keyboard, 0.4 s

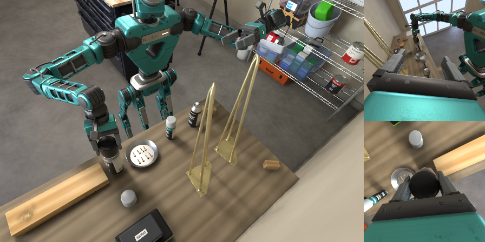R -210 693 381, 12 95 -29, -93 0 -37, 66. L 228 467 738, -86 27 -43, -30 41 86, 94. Camera 871, 6 80 60, 100 -8 0

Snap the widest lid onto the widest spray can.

R> f16 x10
